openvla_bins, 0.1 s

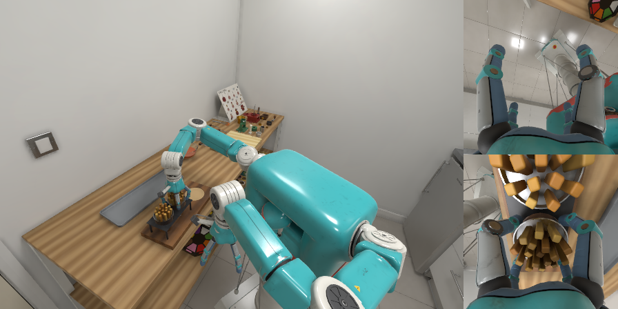R -245 202 919, -6 84 54, -38 -52 77, 74, tips 0 -44 123, 44 0 123, 0 43 123, -43 0 123. L -22 285 623, -5 85 53, -58 -46 67, 126, tips 0 73 123, 73 0 123, 0 -73 123, -73 0 123. Base. Camera 1638, 6 -85 -53

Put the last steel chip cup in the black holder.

129 115 120 128 130 129 162 128 127 128 130 128 128 128 130 128 126 128 128 128 128 128 128 128 128 255 128 128 128 128 128 128 128 128 128 128 128 128 128 128 128
